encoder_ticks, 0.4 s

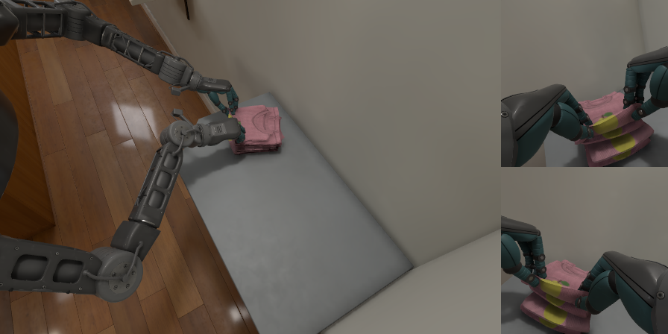R joints 31 12 -58 93 -18 -59 79, 592 64 93, 41 30 -86, 91 -11 40, 4, tips 15 30 125, 20 49 125, 4 50 127, -13 47 122. L joints 39 53 -63 102 11 -24 74, 604 162 91, 34 -41 -85, -90 12 -41, 1, tips 16 -35 126, 22 -51 126, 3 -51 126, -12 -47 122. Torso joints 373. Base. Camera 444 -500 816, 18 50 -85, 95 -30 2
2400,2181,1387,3111,1842,1380,2946,4,15,30,125,20,49,125,4,50,127,-13,47,122,2488,2651,1326,3212,2176,1776,2892,1,16,-35,126,22,-51,126,3,-51,126,-12,-47,122,373,0,0,2048

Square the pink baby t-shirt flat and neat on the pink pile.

2396,2182,1386,3115,1838,1378,2948,0,16,41,122,21,47,124,4,51,125,-14,54,123,2489,2655,1322,3217,2181,1771,2890,0,16,-49,121,21,-47,124,3,-51,124,-13,-53,123,374,0,0,2048
